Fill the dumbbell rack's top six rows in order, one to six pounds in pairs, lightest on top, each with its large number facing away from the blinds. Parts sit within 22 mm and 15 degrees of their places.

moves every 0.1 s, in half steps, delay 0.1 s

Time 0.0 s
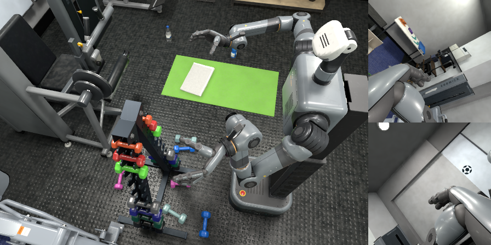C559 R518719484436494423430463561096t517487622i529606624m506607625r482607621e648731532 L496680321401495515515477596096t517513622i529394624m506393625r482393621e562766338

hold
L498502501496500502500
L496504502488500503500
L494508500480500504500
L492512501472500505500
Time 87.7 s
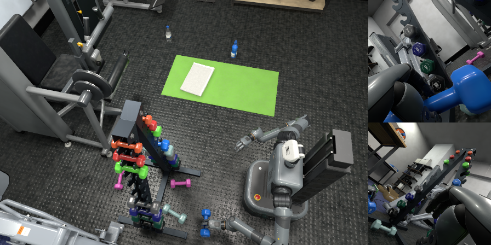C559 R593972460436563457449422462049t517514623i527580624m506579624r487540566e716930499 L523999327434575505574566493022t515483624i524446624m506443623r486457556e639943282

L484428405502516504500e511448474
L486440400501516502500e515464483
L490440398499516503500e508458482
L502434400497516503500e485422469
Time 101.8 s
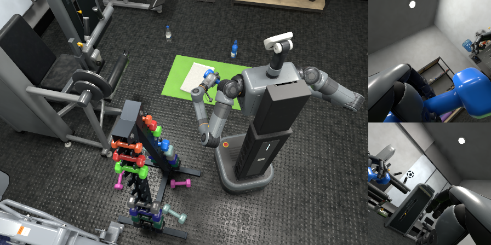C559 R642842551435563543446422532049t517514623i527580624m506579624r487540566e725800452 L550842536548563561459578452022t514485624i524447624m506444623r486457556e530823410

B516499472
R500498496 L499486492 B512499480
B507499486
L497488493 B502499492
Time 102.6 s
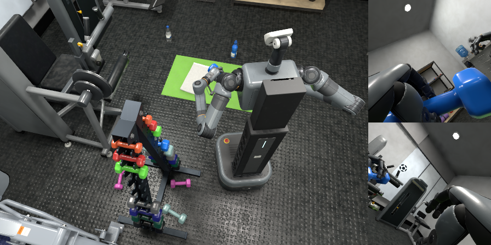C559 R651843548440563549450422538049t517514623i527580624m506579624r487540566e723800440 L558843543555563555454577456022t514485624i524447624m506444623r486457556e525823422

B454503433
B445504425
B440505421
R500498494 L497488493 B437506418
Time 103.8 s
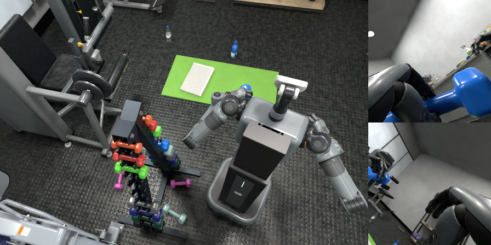C559 R679842442478563575479422559049t517514623i527580624m506579624r487540566e678800313 L599842490576563516438578490022t514485624i524447624m506444623r486457556e504823409

L496490502 B490502492
hold
R502500504 L496490502
hold
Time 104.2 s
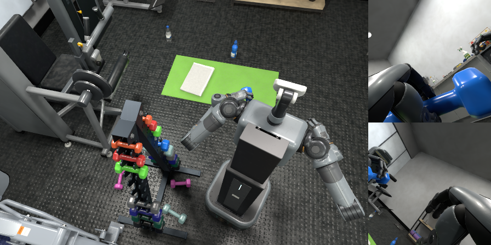C559 R678842440479563575480422560049t517514623i527580624m506579624r487540566e676800311 L598842488576563515438578490022t514485624i524447624m506444623r486457556e502823408

hold
hold
hold
hold
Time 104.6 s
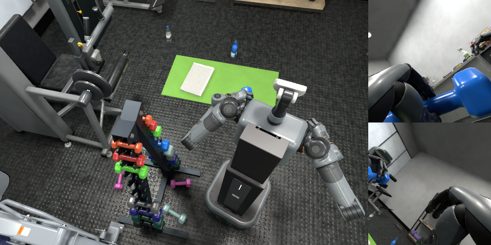C559 R678842439479563575480422560049t517514623i527580624m506579624r487540566e676800311 L598842488576563515438578490022t514485624i524447624m506444623r486457556e502823408

hold
hold
B500500500
B497500505
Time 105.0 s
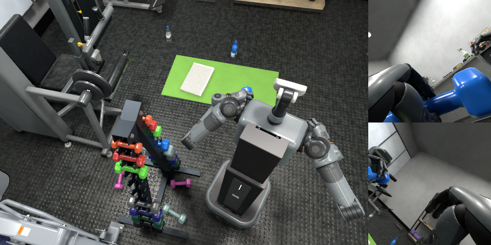C559 R678842439479563575480422560049t517514623i527580624m506579624r487540566e676800310 L599842488577563514438578490022t514485624i524447624m506444623r486457556e503823408

B490500514
B480499529
B471499545
R495496493 L489486489 B464498559
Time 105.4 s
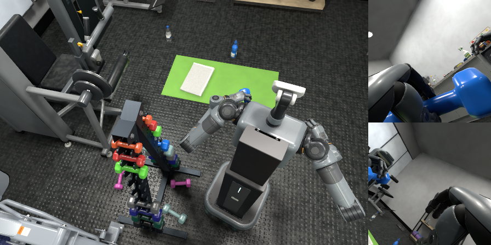C559 R672842437475563574477422559049t517514623i527580624m506579624r487540566e676800308 L590842482576563518438578487022t514485624i524447624m506444623r486457556e498823397

L491488493 B457496569
B451495578
R498498496 B447494580
B444494581
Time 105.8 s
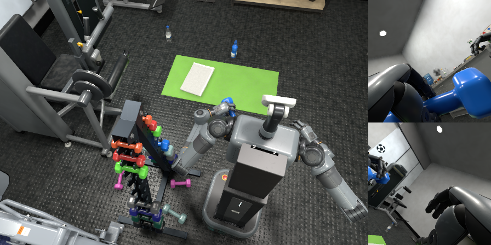C559 R651842434461563567466422553049t517514623i527580624m506579624r487540566e681800309 L562842462571563533442578475022t514485624i524447624m506444623r486457556e489823360

B442493583
B441493581
B441493578
B445494571
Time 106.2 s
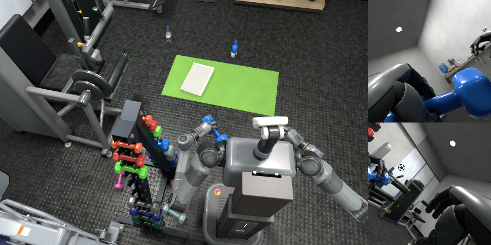C559 R629842426447563557455422544049t517514623i527580624m506579624r487540566e686800310 L536842433562563547449578463022t514485624i524448624m506444623r486457556e487823324

B449495565
B454495557
B459496551
R504500498 B467496541
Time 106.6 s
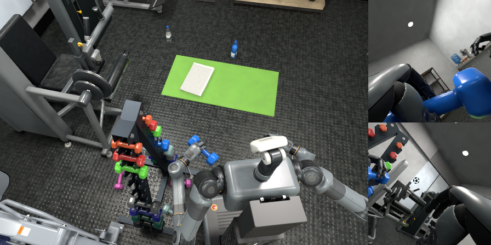C559 R611842413437563545447422534049t517514623i527580624m506579624r487540566e690800311 L519842402551563559458578454022t514485624i524448624m506444623r486457556e493823284

L501488497 B476497528
B484498516
R503502503 L503490503 B493498503
hold
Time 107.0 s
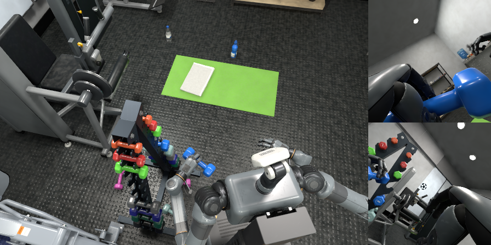C559 R606842406433563540445422530049t517514623i527580624m506579624r487540566e693800311 L515842387546563563462578450022t514485624i524448624m506445623r486457556e500823263

R503500501
hold
hold
hold
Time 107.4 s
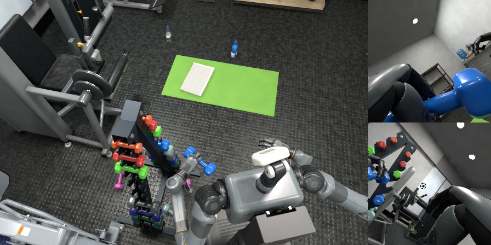C559 R606842407434563540445422530049t517514623i527580624m506579624r487540566e693800311 L515842388546563563461578451022t514485624i524448624m506445623r486457556e499823264

hold
hold
hold
hold
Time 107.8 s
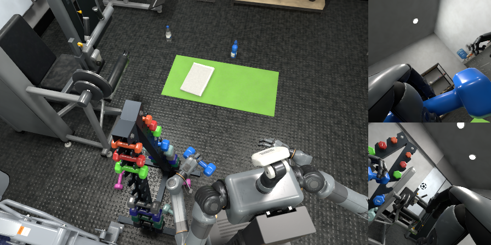C559 R606842407433563540445422530049t517514623i527580624m506579624r487540566e693800312 L515842388546563563461578450022t514485624i524448624m506445623r486457556e499823264

L496506484494504502500 B500500500
L492526471490510506500
L486550460484516509500
L483560453480520510500
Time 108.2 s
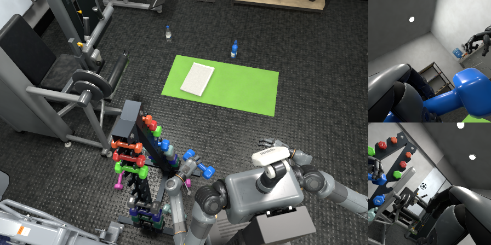C559 R606842407433563540445422530049t517514623i527580624m506579624r487540566e693800312 L513849383548568556456573449022t514485624i524448624m506444623r486457556e496821263

L480570448477522512500
L481572445477524512500
L481574445478524514500e462486514
L479572444478524514500e466490516
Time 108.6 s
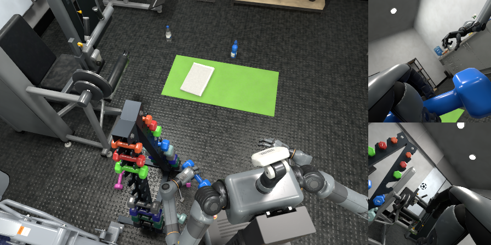C559 R606842407433563540445422530049t517514623i527580624m506579624r487540566e693800312 L510866373550578539443563447022t514485624i524447624m506444623r486457556e489817264

L474568442476522514500e461484516
L470564439476522514500e459480515
L462554436478520516500e462476512
L454546430481518517500e464472508
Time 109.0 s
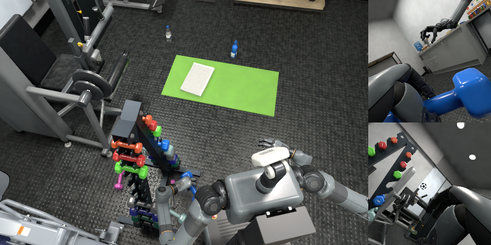C559 R606842407433563540445422530049t517514623i527580624m506579624r487540566e693800311 L503885358546588515427547450022t513484624i524447624m506444623r486457556e481815268

L445536425482516518500e468466502
L441526425482514518500e471466499
L437518427484514518500e475464497
L436514425485512517500e477464497
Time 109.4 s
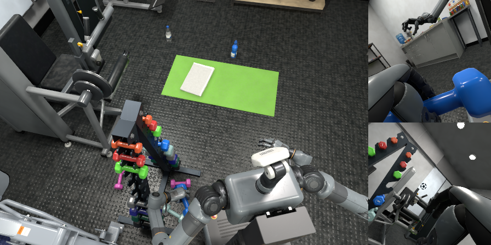C559 R606842406433563540445422530049t517514623i527580624m506579624r487540566e693800311 L490894342536593500417532454022t513484624i524446624m506444623r486457556e476809268

L432510424485510517500e479462496
L428506426488510518500e480466498
L423498430490506517500e482464494
L422494433489504515500e483468496
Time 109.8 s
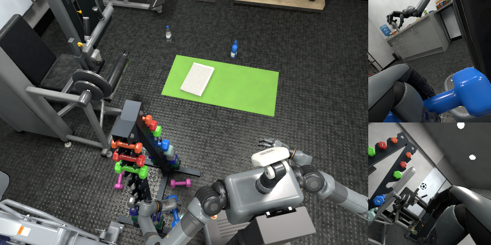C559 R606842406433563540445422530049t517514623i527580624m506579624r487540566e693800312 L475899326525596491412519457022t514483624i524445625m506442624r486457556e473803267

L416484440493500514500e484470498
L412476446497496514500e486472497
L409468449499492513500e488474496
L411464453498490512500e487480501
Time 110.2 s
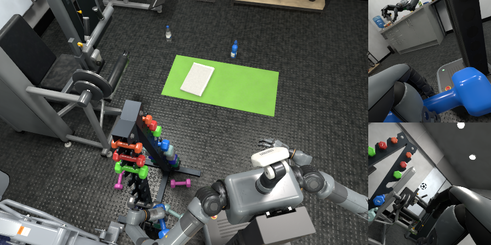C559 R606842406433563540445422530049t517514623i527580624m506579624r487540566e693800312 L456897314518598489411511455022t514481624i524444625m506441624r486457556e471799266

L406458457499488509500e486476504
L406456466503484507500e485482506
L416454481509478501500
L425452497514474496500
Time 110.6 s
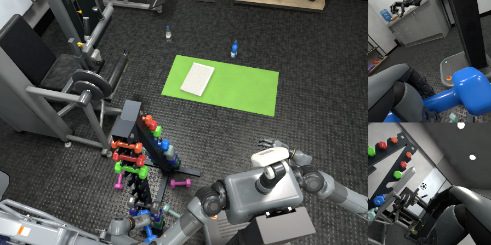C559 R605842406433563540445422530049t517514623i527580624m506579624r487540566e693800312 L436891306517598495417511445022t514481624i524444625m506441624r486457556e469798268

L447454513514472492500
L467460525515472489500
L481462532516472487500
L486464534516472487500
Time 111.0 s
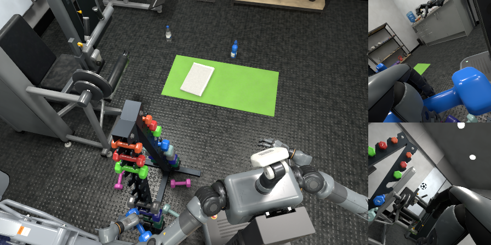C559 R605842406434563540445422530049t517514623i527580624m506579624r487540566e693800312 L427885311525596512432526431022t514481624i524444625m506441624r486457556e468803272

L488464533516472487500
L485464532518472486500
L485462532520474485500
L486460530520476485500
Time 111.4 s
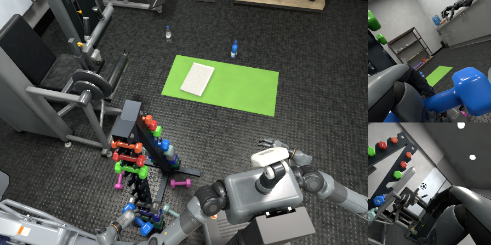C559 R605842406434563540445422530049t517514623i527580624m506579624r487540566e693800311 L424881319531590531451543424022t514482624i524444625m506442624r486457556e469808275

L488458529520476485500
L486456528522476484500
L487456525522476484500
L487454525524476486500
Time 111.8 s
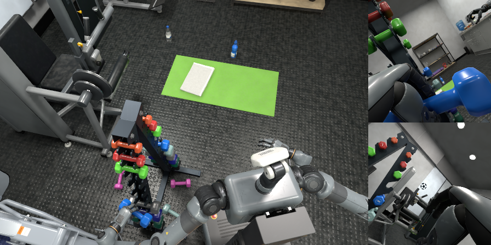C559 R605842406434563540445422530049t517514623i527580624m506579624r487540566e693800311 L422874327534579550471560426022t514482624i524445625m506442624r486457556e471813277

L487456525524478486500
L486456523522478486500
L488458522521480487500
L490460517519482488500
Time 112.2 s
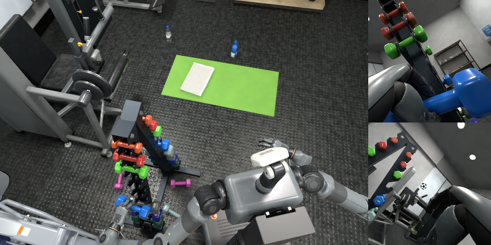C559 R605842406434563540445422530049t517514623i527580624m506579624r487540566e693800312 L418867333533565569490575434022t513483624i524446624m506443624r486457556e474818278

L495468513516486491500
L497472508510490494500
L499480503505494496500
hold
